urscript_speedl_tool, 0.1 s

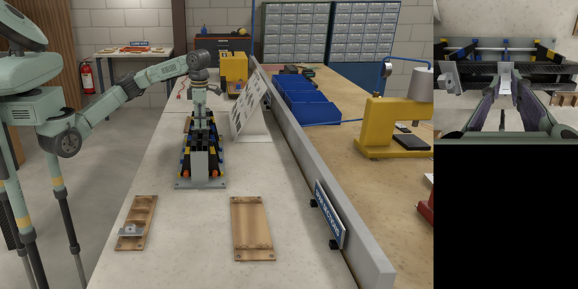R -67 456 1214, 0 100 0, 1 0 -100, 20. Base. Camera 643, 0 41 91, 100 1 0

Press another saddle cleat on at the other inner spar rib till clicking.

speedl(in_tool([-0.003, 0.004, -0.071, 0.00, 0.00, 0.00]), a=5)
rq_move(200)
set_base([0.000, 0.000, 0.00])
